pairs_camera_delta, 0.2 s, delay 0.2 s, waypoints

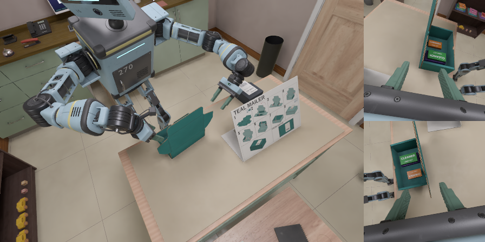R -107 53 758, 46 29 84, 58 61 -53, 61. L 184 -91 916, -55 78 29, -59 -61 52, 61. Base. Camera 917, -10 -60 -79

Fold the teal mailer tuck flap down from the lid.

R: position x=+14 y=-5 z=+10 rotation rx=-0.1 ry=-0.3 rz=+0.0 grip=-9 | L: position x=-11 y=+15 z=+5 grip=-10 | base forward=+0 left=+0 turn_left=+0.0
